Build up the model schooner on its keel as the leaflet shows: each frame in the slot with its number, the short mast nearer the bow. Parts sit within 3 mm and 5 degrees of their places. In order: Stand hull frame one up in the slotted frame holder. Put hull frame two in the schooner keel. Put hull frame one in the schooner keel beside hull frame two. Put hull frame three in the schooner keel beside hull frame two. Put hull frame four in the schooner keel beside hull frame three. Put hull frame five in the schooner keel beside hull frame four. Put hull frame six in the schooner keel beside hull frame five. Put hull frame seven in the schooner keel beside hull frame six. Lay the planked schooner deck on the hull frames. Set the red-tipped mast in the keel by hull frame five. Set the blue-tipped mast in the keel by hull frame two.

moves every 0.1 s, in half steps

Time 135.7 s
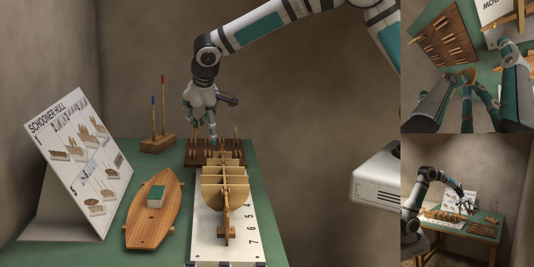C516 R499583579489589544403500475003t500492646i589471645m506508646r494508646l405469643e597488534

R529488403498462499500
R530492401498462499500
R530496401500462500500
R530498401500460500500
R530498401498460499500
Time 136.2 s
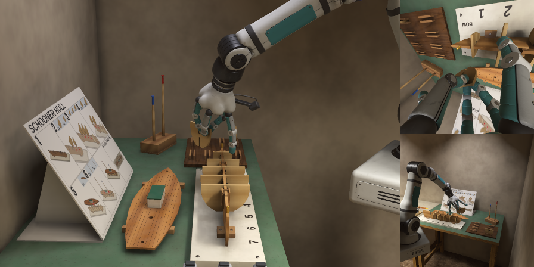C516 R506582552474589538418500442003t500492646i589471645m506508646r494508646l405469643e612480526

R530498401498462499500
R530498401499462502500
R530498401499460502500
R529498403498460499500
R529498403498462499500
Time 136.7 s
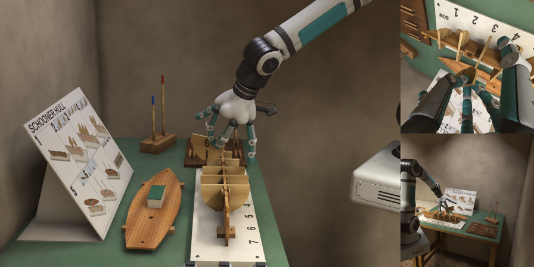C516 R513582525462589526444500417003t500492646i589471645m506508646r494508646l405469643e624477522

R527498402498462499500
R528498401500460500500
R527498402500460500500
R529500403498462499500
R529498403498462499500
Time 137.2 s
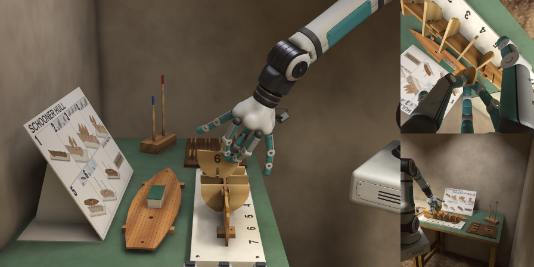C516 R520582498455589511477501403003t500492646i589471645m506508646r494508646l405469643e631476521

R527498407498462499500
R522498422498468499500
R516498441500476500500
R510498469
R504498491498496499500
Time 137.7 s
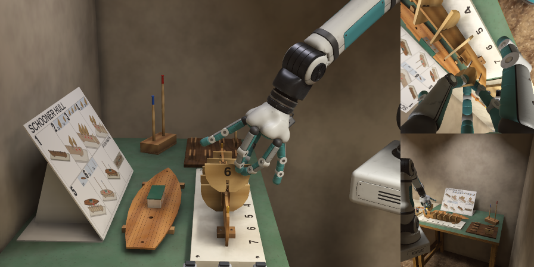C516 R525582482454589502498501400003t500492646i589471645m506508646r494508646l405469643e633476520

hold
hold
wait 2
R501500503
hold
R501500503
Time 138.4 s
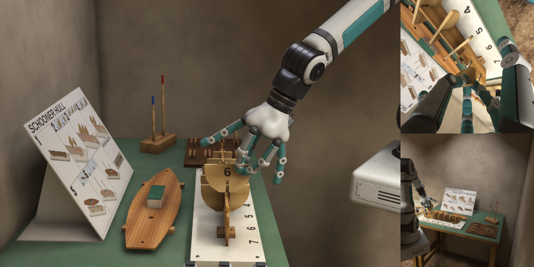C516 R524582482454589501498500400003t500492646i589471645m506508646r494508646l405469643e633476520

hold
hold
R501504503
R502512501499500502500
R502520501
R502522501
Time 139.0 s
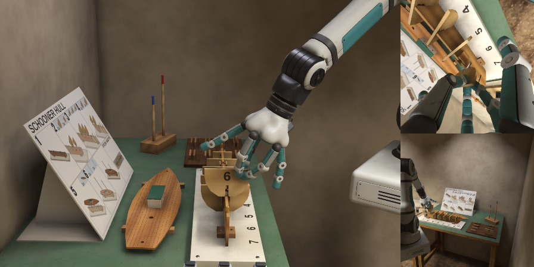C516 R524586482454589501498500400003t500492646i589471645m506508646r494508646l405469643e632476520

R501528503
R502530501
R502528501
R502526501
R501532503
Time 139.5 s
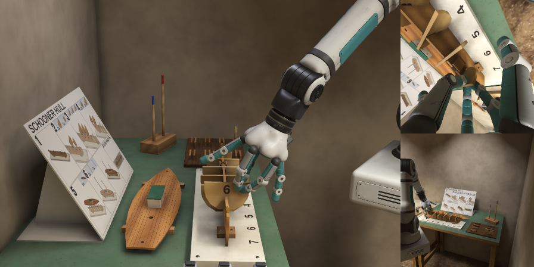C516 R524593482454589501498500400003t500492646i589471645m506508646r494508646l405469643e627477518

R502538501
R502534501
R502526501
R501512503
hold
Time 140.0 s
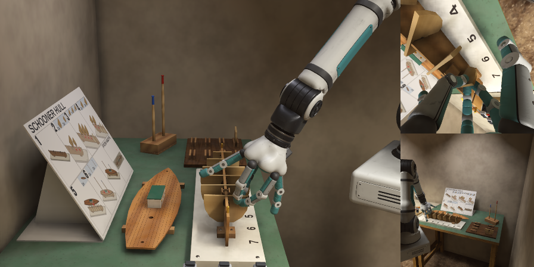C516 R524601482454589501498500400003t500492646i589471645m506508646r494508646l405469643e622478515

R502498501t500517489m491485489r510486489l496498497
hold
Rt500513492m493489492r508489492l496499498
Rt500505498m497496498r503496498l499500499
Rt500500499m500501500r500501500l500501500
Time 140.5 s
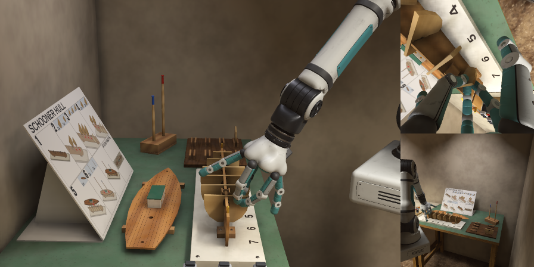C516 R524601482454589501498500400005t500491647i589471645m507509647r494509647l404469642e622478515

Rt500500499
Rt500500499m500501499r499501499
Rt500500499m500500499
Rt500496500i504499498m502502500r498502500l497499498
Rt500492500i511497494m504505500r497504500l492497495
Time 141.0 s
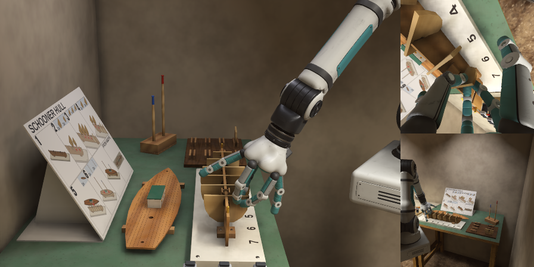C516 R524601482454589501498500400009t500489646i589471645m508510647r492511646l404470643e622478515

Rt500492500i516495491m503504500l489496492
Rt500496500i515495490l490496493
Ri512496491l492497493
R502496501i508497493l494498495
R503490499i506498495
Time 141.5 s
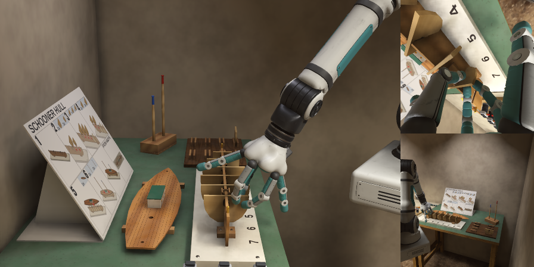C516 R524600482454589501498500400020t500482647i610464632m511514647r490514647l392465634e622478515

R503470499i504499497l494498494
R504454506500502500500l496499496
R505456537498510499500l497499497
R504472572498522499500l496499496
R504488597498528499500i501499499
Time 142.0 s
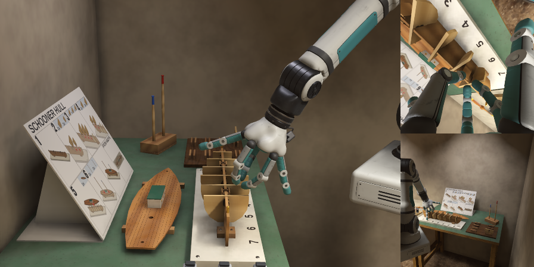C516 R525592492454589505487499401020t500482647i612464630m511514647r490514647l390464631e629476519

R505496604500532500500
R506498606501532498500
R506498606501532498500l498499498
R508498607500532500500
R508498607500534500500l497499497
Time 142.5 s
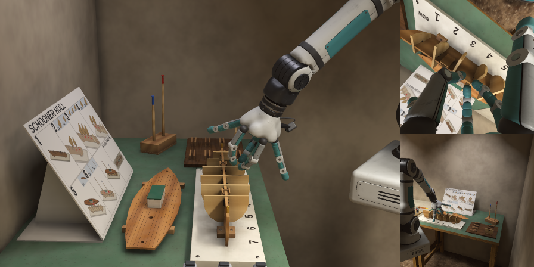C516 R526592521458589517459498409020t500482647i613463629m511514647r490514647l389464631e633475523

R506498606501534498500
R504498607501534498500
R505498608500532500500
R506498606500532500500
R506498606501532498500
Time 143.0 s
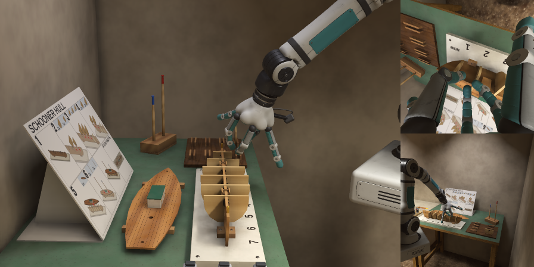C516 R528592547465590526436498423020t500482647i613463629m511514647r490514647l389464631e632476525

R505498608501534498500
R505500608500534500500
R504498605500532500500
R506498606501532498500
R505498608501532498500
